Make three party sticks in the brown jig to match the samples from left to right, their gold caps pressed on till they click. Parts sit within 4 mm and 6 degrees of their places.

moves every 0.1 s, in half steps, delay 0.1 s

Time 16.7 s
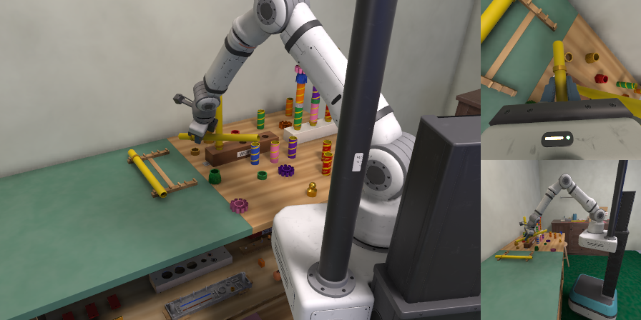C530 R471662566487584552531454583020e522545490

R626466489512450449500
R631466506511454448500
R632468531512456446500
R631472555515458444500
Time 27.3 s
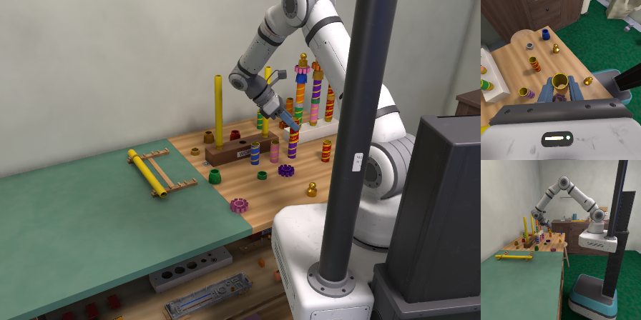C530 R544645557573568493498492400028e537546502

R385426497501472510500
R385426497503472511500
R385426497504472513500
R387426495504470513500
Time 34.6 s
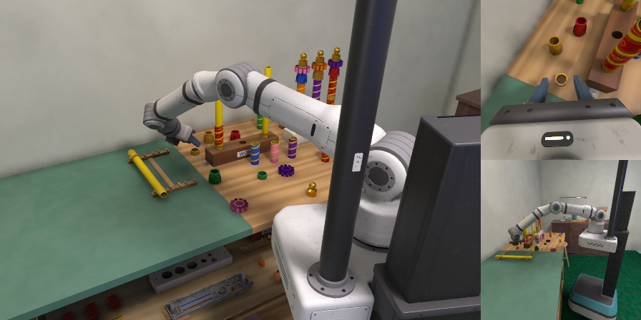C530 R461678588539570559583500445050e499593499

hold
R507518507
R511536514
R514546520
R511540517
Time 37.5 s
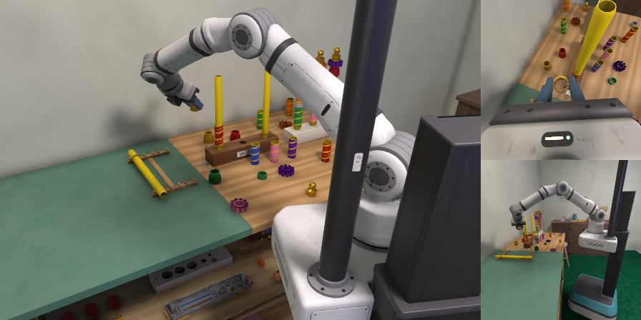C530 R467635575542571556582497442031e508557488

R532386461504496501500
R543402481504498501500
R551426501503500503500
R544464516
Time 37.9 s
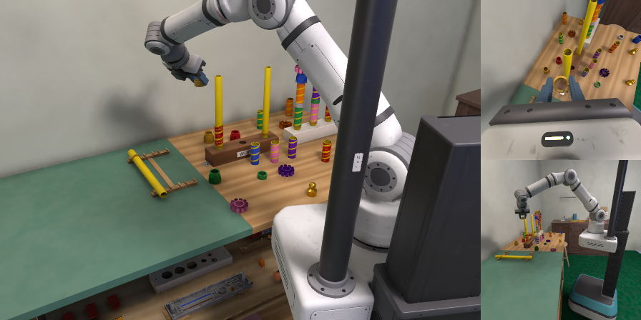C530 R473612567539570559584499445031e518540479

R528494520
R511508514
R503506506
hold
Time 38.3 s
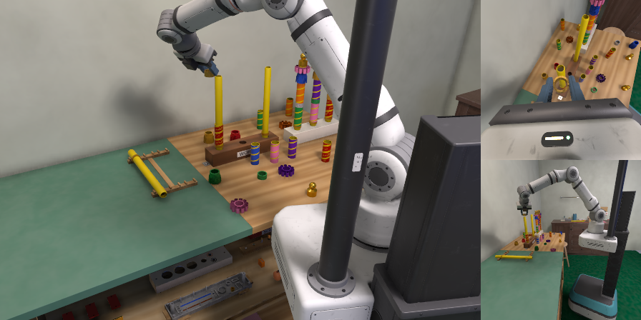C530 R480608571539571559583500445031e523536479

hold
hold
R507504510
R514504520
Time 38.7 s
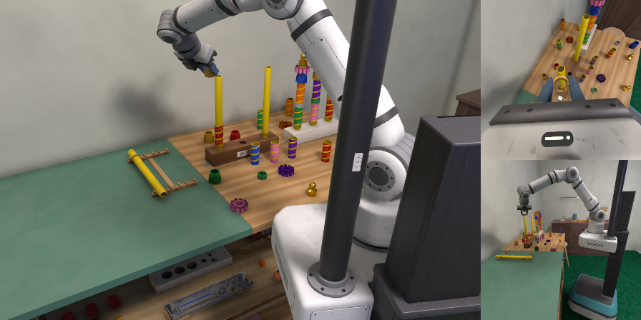C530 R480608571539571559584500445031e523536479

R523506533
R528508540503500500500
R526508536
R519508526
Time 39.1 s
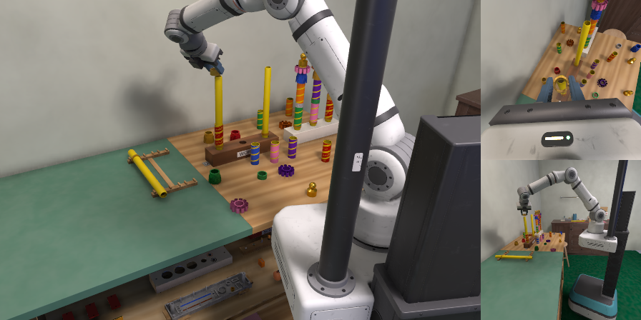C530 R484609577539570560583501445031e525537481

R510508513
R503512506
R500516500
R500518500
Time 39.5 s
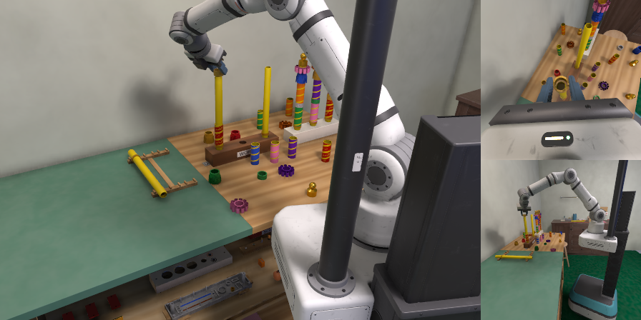C530 R486610580539570560583501445031e525538483

R500512500
hold
hold
R501522499
R500544500
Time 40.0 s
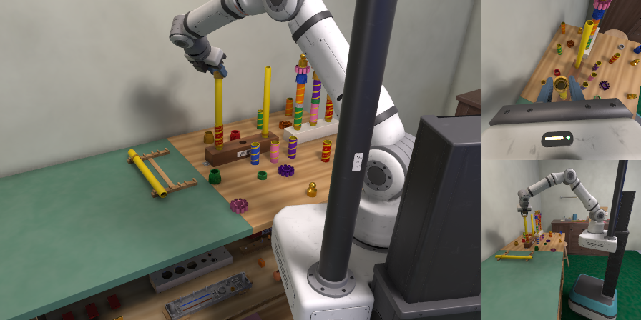C530 R486612580539570560583501445031e525538484

R500572500
R500588500
R500596500
R500598500
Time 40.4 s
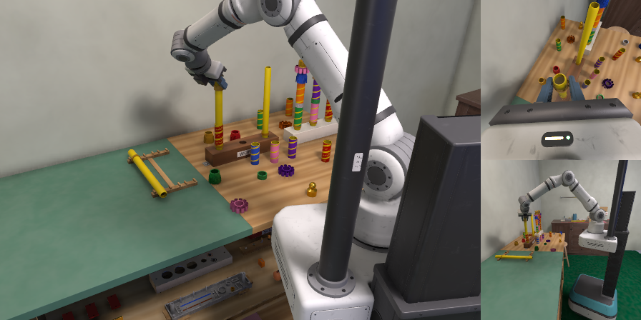C530 R486624580539570560583501445031e522542486

R500598500
R499596499
R499580499
R499560499
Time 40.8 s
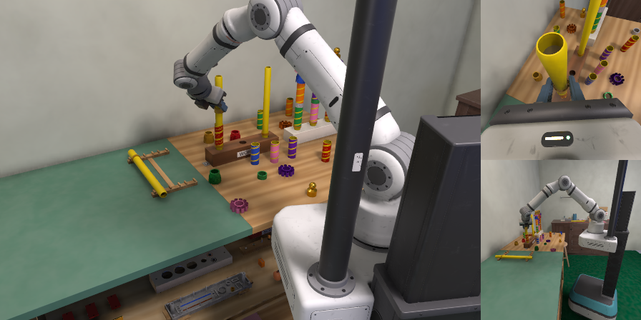C530 R486644580539570560583501445031e517550491

R500534500
R500516500500500500519
R500504500
hold
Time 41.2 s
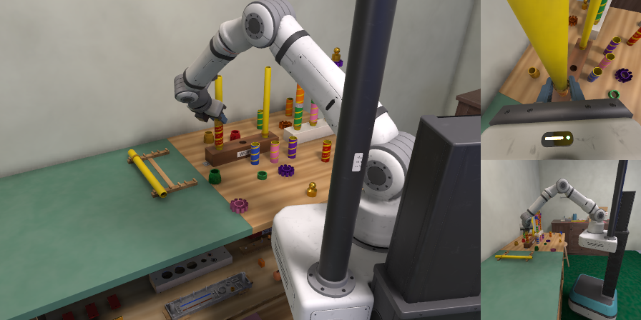C530 R486652580539570560584501445031e515555493

hold
hold
hold
hold
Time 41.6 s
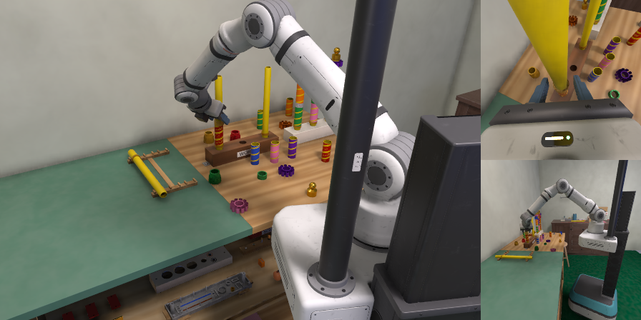C530 R486652580539570560583501445050e515555493

hold
R495498489
R489492474499500499500
R494486448492502491500
R511486428483504486497
R559496435478512485500
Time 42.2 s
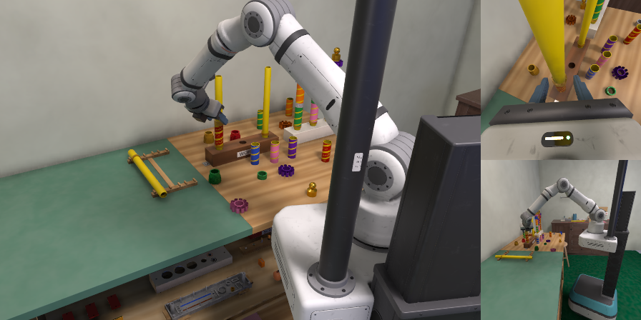C530 R485651575541570559583498445050e514553491

R603506456479522493500
R630516485487532504500
R633520505497536514500
R631520515505536517500
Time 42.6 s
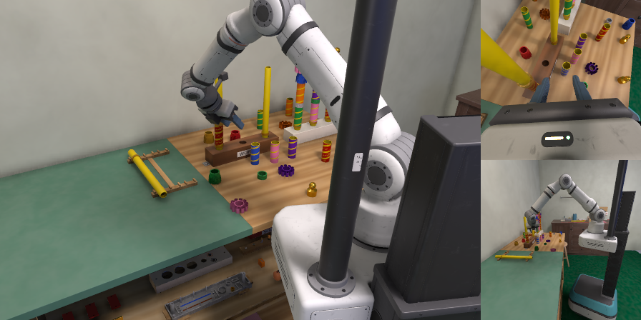C530 R502651565551575543575487435047e520547490

R630520516508536514500
R630518516508530509500
R630518519506526500500
R630516525503522494500
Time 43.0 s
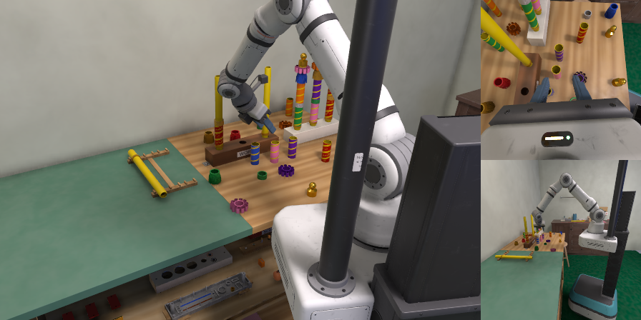C530 R528655568552578534558497419047e533542496

R630516531502520493500
R628518529501524499500
R625520526503528503500
R610530525503528506500
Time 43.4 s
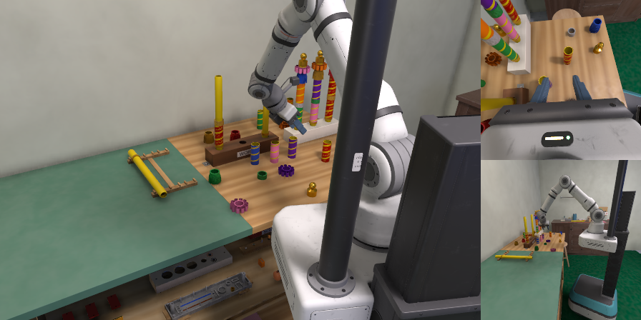C530 R555658574559576527544497410047e544543503

R590538519504524507500
R558538511503516506500
R531530506
R510518502
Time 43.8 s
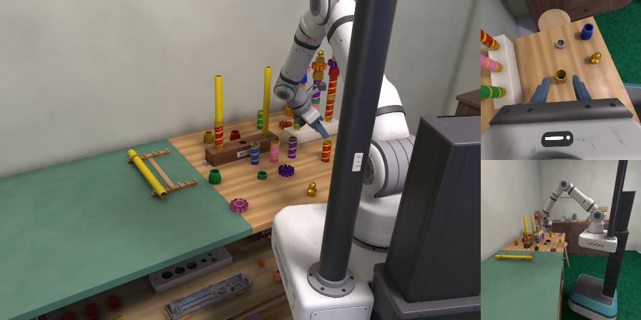C530 R574664577559579518529500404047e554547510

hold
hold
R500502500
hold
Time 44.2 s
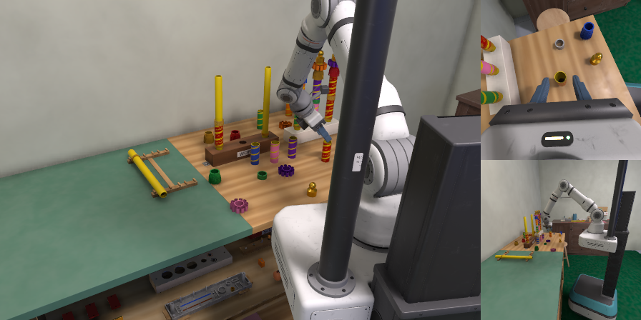C530 R575666578559579518528501404047e554548511

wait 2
R507522502
R515542505
R520552506
R518548507
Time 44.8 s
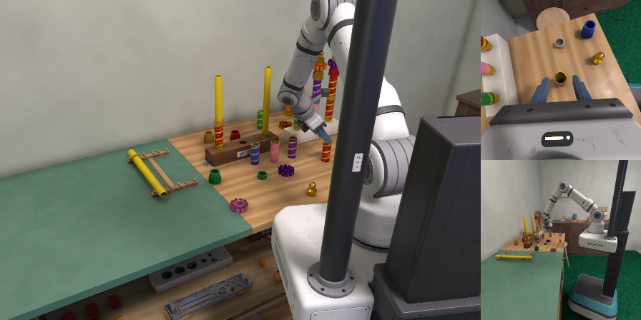C530 R576670578559579518529501404047e555551513

R514538503
R511528503500500500477
R507516502
hold
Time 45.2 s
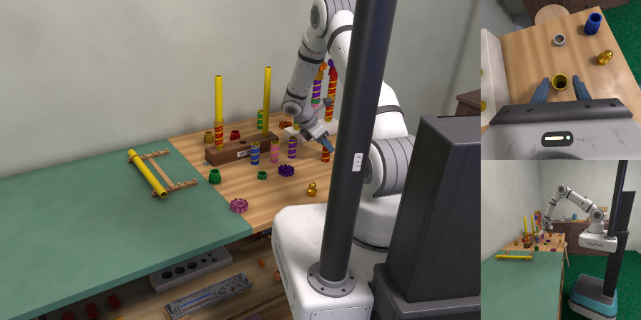C530 R580678579559579518529500404047e556556517

hold
hold
hold
hold
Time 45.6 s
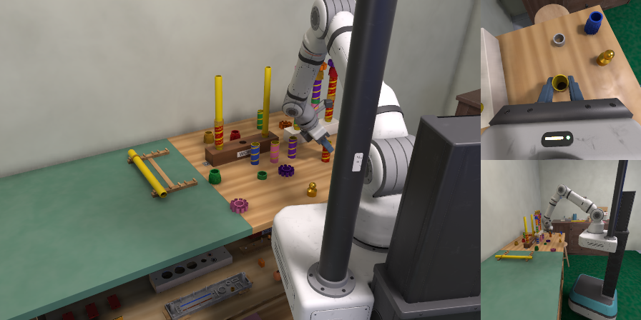C530 R580679579559579518529500404027e556557518

R500502500500500500495
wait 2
R500488500
R497470500
R483440497499494499500
R462420492496484499500
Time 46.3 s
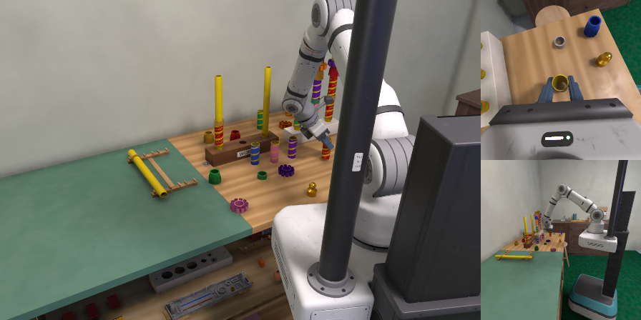C530 R580675579559579518529500404027e556555517

R432408485492472497500
R407408476487464496500
R394410471487460496500
R389414468490460498500
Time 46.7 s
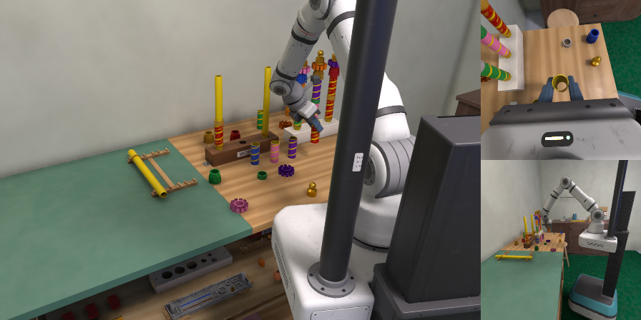C530 R565656576557578525548493412027e552542505

R389414468494464503500
R389414471497468506500
R389414471500468508500
R387414470501466510500
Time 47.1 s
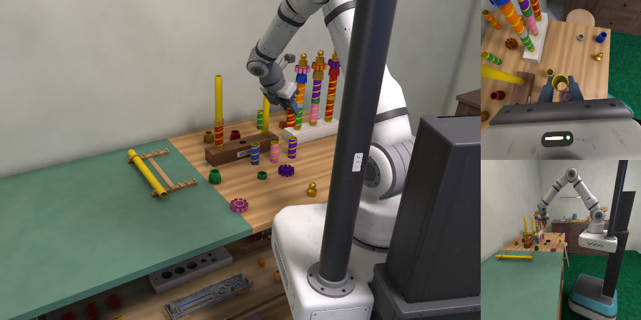C530 R542638570548580536568492427027e546531490

R386412468503464511500
R386412468504462510500
R389414468504458507500
R387414467506454506500
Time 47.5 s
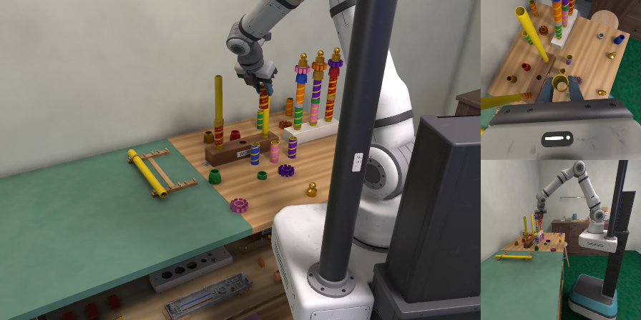C530 R519620564531582548585498448027e546523474

R383414474507452504500
R383418482507452502500
R390434504507456499500
R403452521506462497500
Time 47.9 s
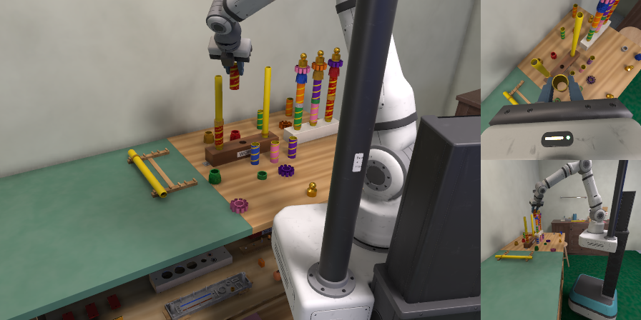C530 R495602559512580559598501478027e547519464

R439480531503474497500
R473500532
R494508523501496501500
R500506508
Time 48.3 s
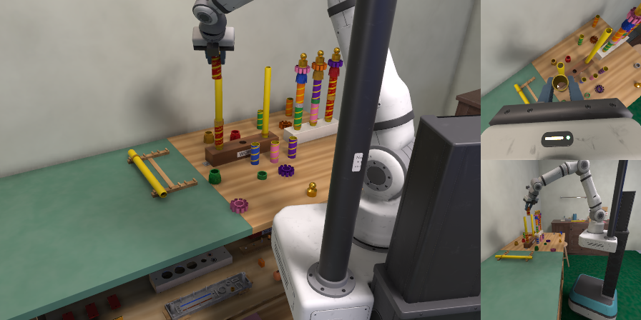C530 R484598565504579562600500493027e543521466

hold
hold
hold
R501504507
R501504516
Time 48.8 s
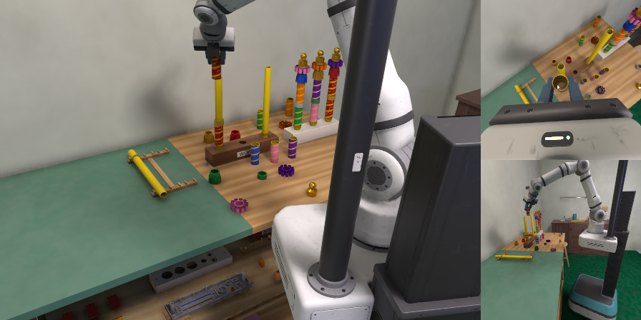C530 R484598565504578562600500494027e543521467

R502506534
R503506547
R505508554
R503508552
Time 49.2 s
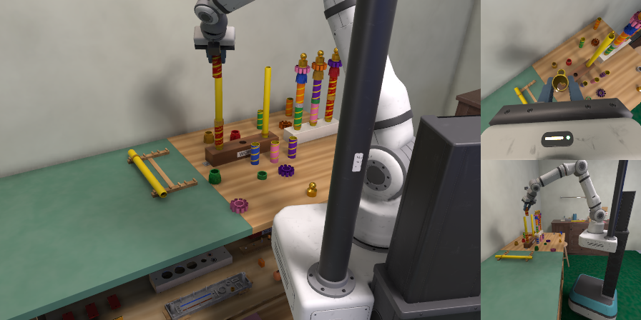C530 R485599573504578562600500494027e541524472

R504506541
R502506526
R501508510
R500512503
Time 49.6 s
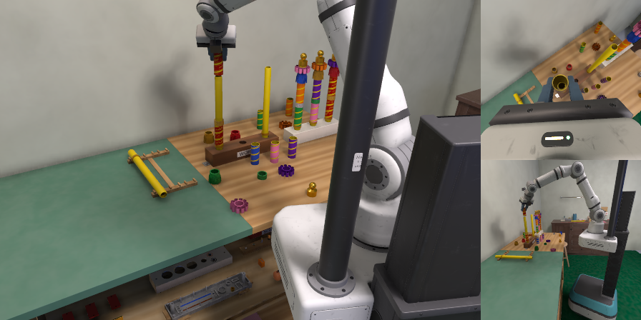C530 R485600580504578562600500494027e540526476

R500516500
R500518500
R500512500
hold
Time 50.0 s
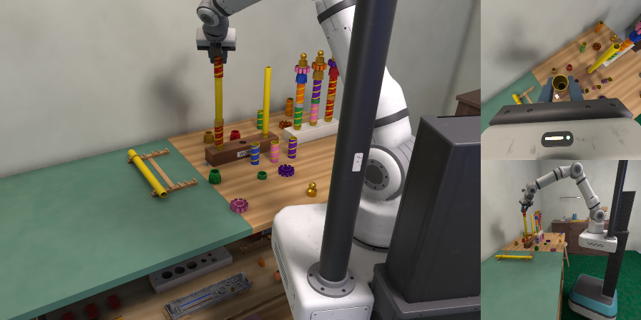C530 R485603580504578562600500494027e539526477

hold
R501520499
R500540500
R500564500
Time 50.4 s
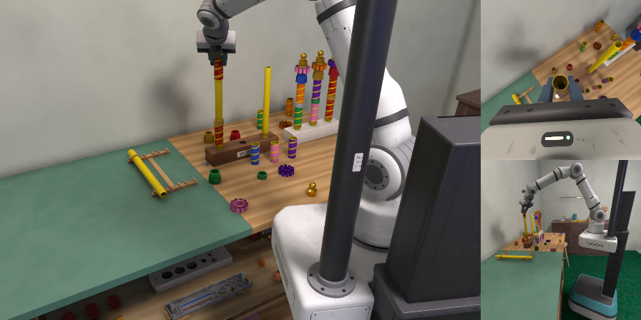C530 R485605580504578562600500494027e539527477

R499578501
R500588500
R500590500
R500590500
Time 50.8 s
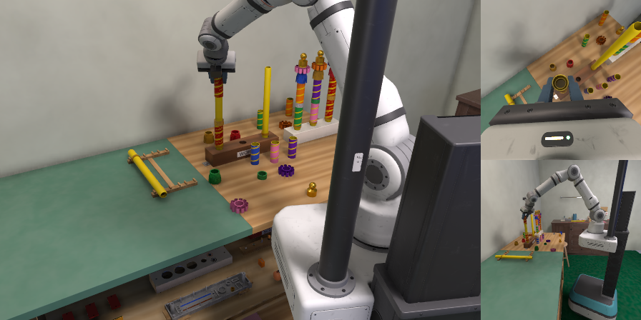C530 R485621580504578562600500494027e536530481

R500584500
R499572499
R500552500
R501532499
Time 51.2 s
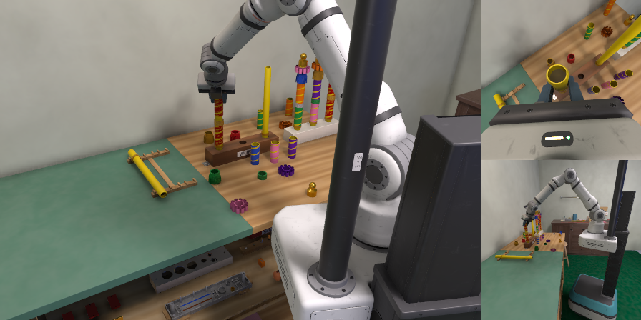C530 R485636581504578562600500494028e531536486

R501516499500500500519
hold
R500502500
hold
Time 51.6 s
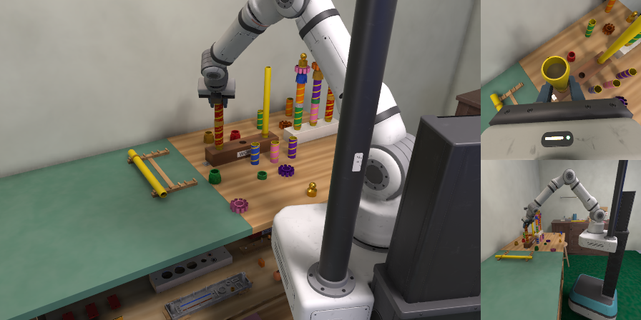C530 R485639580504578562600500494036e530538488

hold
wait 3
R499496487
R499488479500502500500
R502466482499506501500
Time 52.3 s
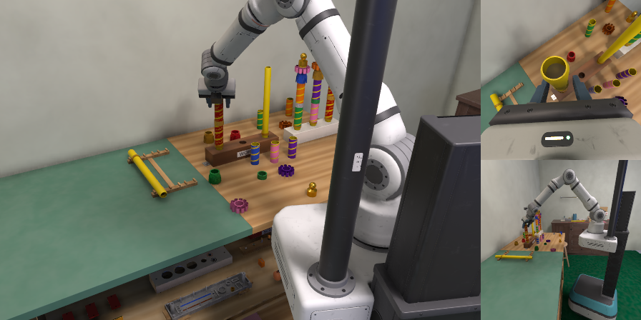C530 R485639580504578562600500494047e530537487

R504446501496512504510
R512434541490516507500
R521440577483516508500
R541472597476510509500
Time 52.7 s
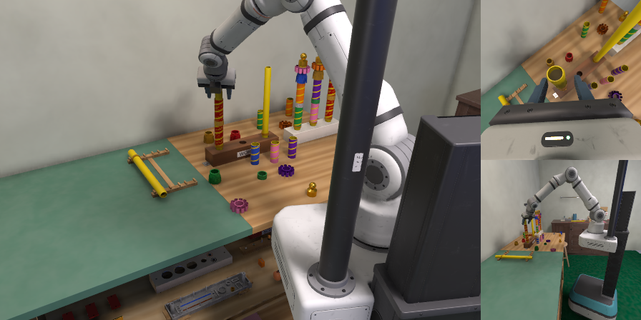C530 R486629580506580559599502487057e533534485

R553510599470504509500
R549554586470494507500
R533588571473486507500
R519614554477480502500
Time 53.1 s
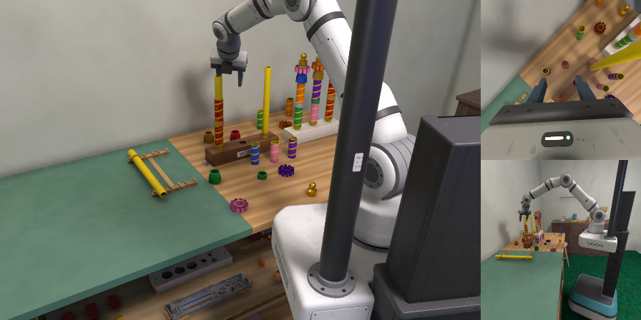C530 R495629599503590543598505482057e537543499

R513622540483476500500
R509626527489474494500
R507626521492472494500
R507616519494476494500
